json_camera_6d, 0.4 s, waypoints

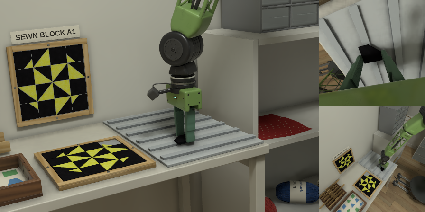R 68 84 1266, 5 96 27, -41 -22 88, 49. Base. Camera 442, -5 -96 -27
{"arm": {"position": [0.068, 0.084, 1.266], "rotation": [-0.909, 0.153, -0.386, -0.413, -0.222, 0.883], "gripper": 0.049}, "base": [0.000, 0.000, 0.000]}

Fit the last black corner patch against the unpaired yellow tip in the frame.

{"arm": {"position": [0.063, 0.071, 1.262], "rotation": [-0.895, 0.160, -0.416, -0.443, -0.217, 0.870], "gripper": 0.044}, "base": [0.000, 0.000, 0.000]}
